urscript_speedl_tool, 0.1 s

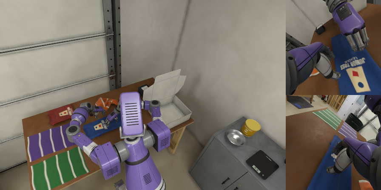R -180 1311 929, 0 100 0, -86 0 -51, 55, tips 15 12 124, 21 82 125, 4 82 126, -13 82 122. L -303 1288 992, 1 100 -1, -75 0 -66, 56, tips 15 -11 124, 21 -82 125, 4 -82 125, -13 -82 122. Base. Camera 1390, 5 70 71, 100 -8 0

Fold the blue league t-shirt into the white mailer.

speedl(in_tool([-0.006, 0.022, 0.051, 0.00, 0.00, 0.00]), a=5) # right
rq_move(107) # right
set_thumb([0.000, 0.000, 0.000]) # right
set_index([0.000, 0.000, 0.000]) # right
set_middle([0.000, 0.000, 0.000]) # right
set_ring([0.000, 0.000, 0.000]) # right
speedl(in_tool([0.000, -0.120, 0.082, -0.03, 0.00, 0.50]), a=5) # left
rq_move(106) # left
set_thumb([0.000, 0.000, 0.000]) # left
set_index([0.000, 0.000, 0.000]) # left
set_middle([0.000, 0.000, 0.000]) # left
set_ring([0.000, 0.000, 0.000]) # left
set_base([0.000, 0.000, 0.00])
